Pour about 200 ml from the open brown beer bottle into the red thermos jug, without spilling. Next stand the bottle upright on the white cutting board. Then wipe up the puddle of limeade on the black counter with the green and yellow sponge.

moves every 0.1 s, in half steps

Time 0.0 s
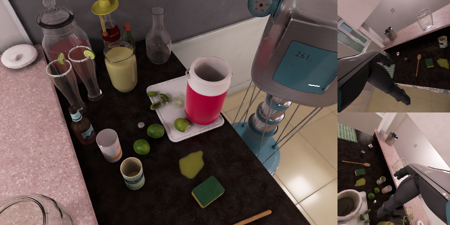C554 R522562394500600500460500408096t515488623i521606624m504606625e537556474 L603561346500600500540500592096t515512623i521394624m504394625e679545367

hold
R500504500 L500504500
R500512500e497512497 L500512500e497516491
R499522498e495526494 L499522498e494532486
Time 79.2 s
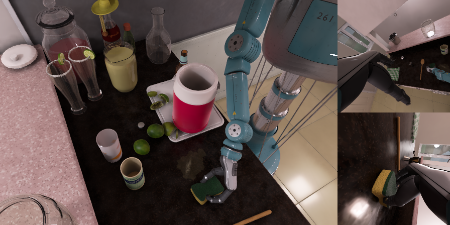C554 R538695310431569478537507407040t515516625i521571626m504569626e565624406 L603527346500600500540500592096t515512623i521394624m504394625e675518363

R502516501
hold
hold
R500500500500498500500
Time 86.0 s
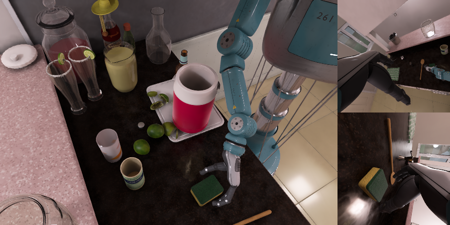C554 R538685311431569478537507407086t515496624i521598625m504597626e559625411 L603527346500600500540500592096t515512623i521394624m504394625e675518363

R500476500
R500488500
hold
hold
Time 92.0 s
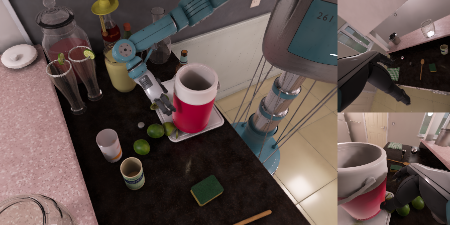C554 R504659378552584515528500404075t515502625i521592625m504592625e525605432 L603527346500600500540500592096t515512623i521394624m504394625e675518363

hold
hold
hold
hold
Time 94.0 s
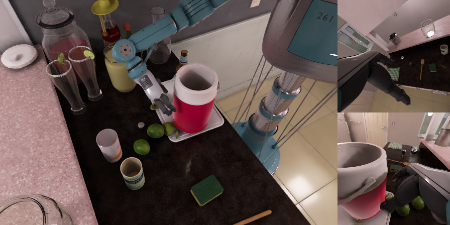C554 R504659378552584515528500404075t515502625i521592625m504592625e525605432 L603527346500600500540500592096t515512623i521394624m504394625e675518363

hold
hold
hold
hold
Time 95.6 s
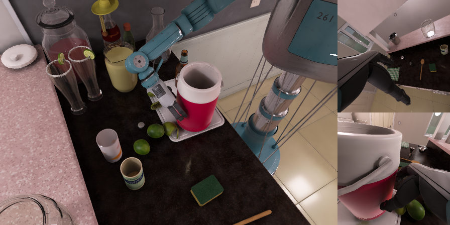C554 R514671381550584519535500406077t515501624i520594625m504592625e528615439 L603527346500600500540500592096t515512623i521394624m504394625e675518363

R519500506501488498500t501501500
R519500506500486500500i501496501
R519502506502486501500i501498500
R519502506502488501500t500505500i501497500m500498500
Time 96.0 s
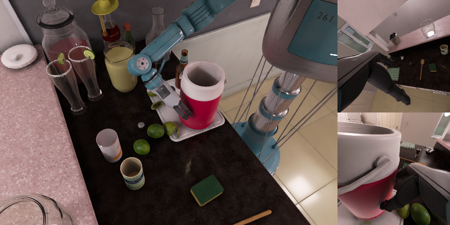C554 R517671382549584524543500410076t515502624i521593625m504592625e529615439 L603527346500600500540500592096t515512623i521394624m504394625e675518363

R521500506500488500500t500507501i500495501m500497500
R521500506500488500500t500505501i500496501m500498500
R517500505500488500500
R515500505500490500500t501501500
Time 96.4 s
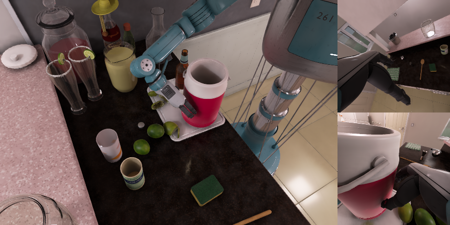C554 R521671383547584527551500414070t514506625i520592626m504590625e529616440 L603527346500600500540500592096t515512623i521394624m504394625e675518363

Ri501498500
Ri501498500
hold
Rt501499500i500499500
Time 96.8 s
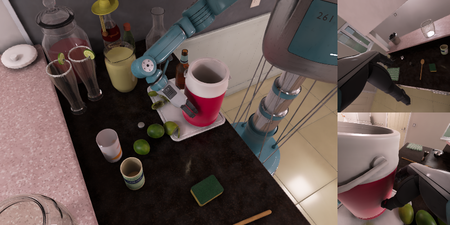C554 R522671383546584528552500414070t515506625i521591626m504590625e530617440 L603527346500600500540500592096t515512623i521394624m504394625e675518363

hold
Rt500498500
Ri501500500
Rm500501500
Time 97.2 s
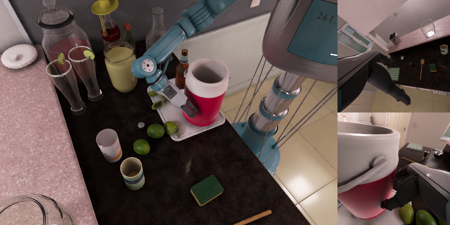C554 R522671383546584528552500414072t515504625i521592626m504590625e530617440 L603527346500600500540500592096t515512623i521394624m504394625e675518363

Rt500499500
Rt500498500m500502500
hold
hold
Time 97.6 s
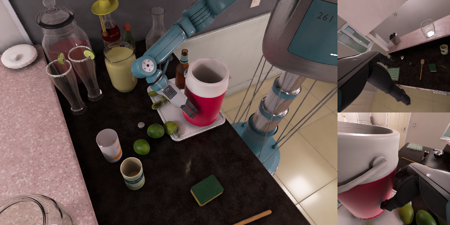C554 R522671383546584528552500414074t514503625i521592626m504592625e530617440 L603527346500600500540500592096t515512623i521394624m504394625e675518363

hold
hold
Rt501499499i499500499
hold
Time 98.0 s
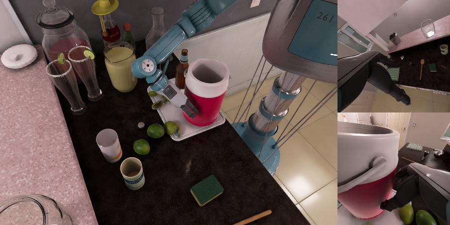C554 R522671383546584528552500414074t515502625i521592625m504592625e530617440 L603527346500600500540500592096t515512623i521394624m504394625e675518363

hold
hold
Ri501500501
hold
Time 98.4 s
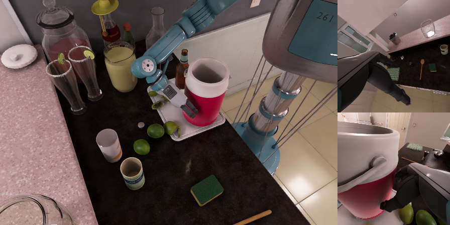C554 R522671383546584528552500414075t515502624i521592625m504592625e530617440 L603527346500600500540500592096t515512623i521394624m504394625e675518363

hold
hold
hold
hold
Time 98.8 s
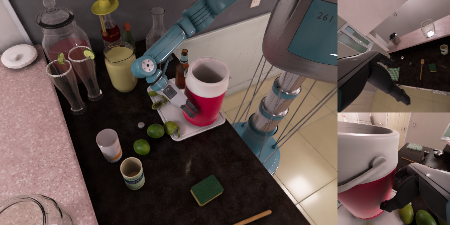C554 R522671383546584528552500414075t515502624i521592626m504592625e530617440 L603527346500600500540500592096t515512623i521394624m504394625e675518363

hold
hold
hold
hold
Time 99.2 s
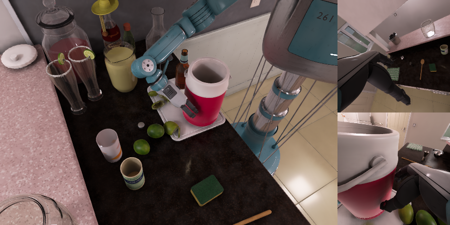C554 R522671383546584528552500414075t515502624i521592626m504592625e530617440 L603527346500600500540500592096t515512623i521394624m504394625e675518363

hold
hold
hold
hold
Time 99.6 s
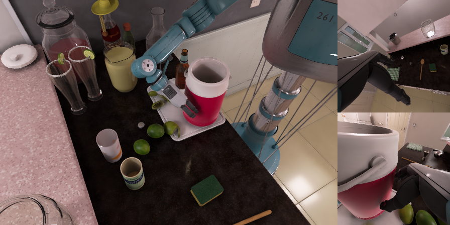C554 R522671383546584528552500414075t515502624i521592626m504592625e530617440 L603527346500600500540500592096t515512623i521394624m504394625e675518363

hold
hold
hold
hold
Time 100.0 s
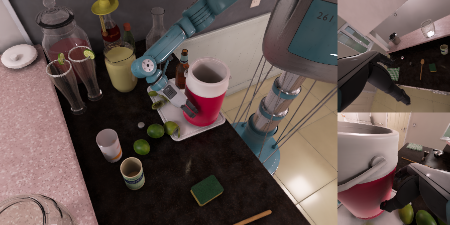C554 R522671383546584528552500414075t515502624i521592626m504592625e530617440 L603527346500600500540500592096t515512623i521394624m504394625e675518363

hold
hold
hold
R492496493
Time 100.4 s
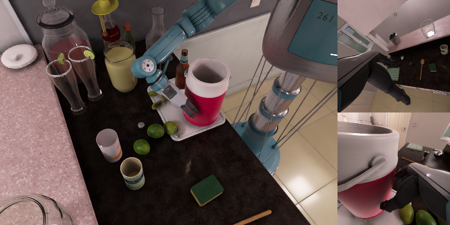C554 R522671383546584528552500414075t515502624i521592626m504592625e530617440 L603527346500600500540500592096t515512623i521394624m504394625e675518363

R481492488500504500500
R467484478500508500500
R459476471500514500500
R460468459500522500500
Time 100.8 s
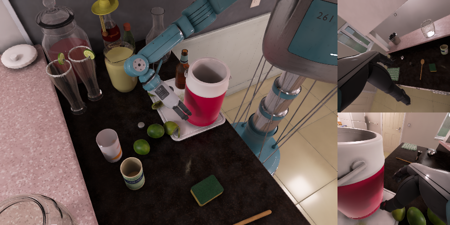C554 R515667378549584524545500411075t515502624i521592626m504592625e529611432 L603527346500600500540500592096t515512623i521394624m504394625e675518363

R466464452500530500500
R469460449500534500500
R473462452500534500500
R477468458499530502500
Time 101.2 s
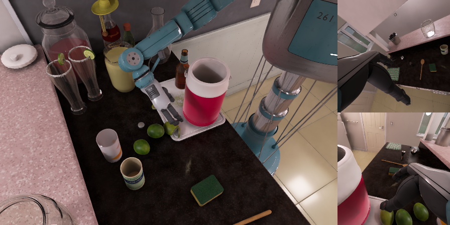C554 R509660367553584513523500403075t515502624i521592626m504592625e528607428 L603527346500600500540500592096t515512623i521394624m504394625e675518363

R483474466499524502500
R487482475500518500500
R490488484500512500500
R496494493500506500500
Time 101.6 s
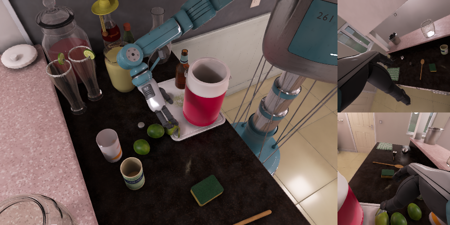C554 R506656362554584507512500401075t515502624i521592626m504592625e527606429 L603527346500600500540500592096t515512623i521394624m504394625e675518363

R499498498
hold
hold
hold
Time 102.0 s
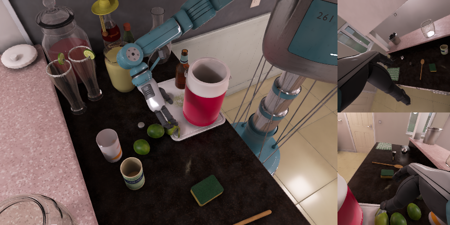C554 R506656362554584506511500401075t515502624i521592626m504592625e527606429 L603527346500600500540500592096t515512623i521394624m504394625e675518363

hold
hold
hold
hold
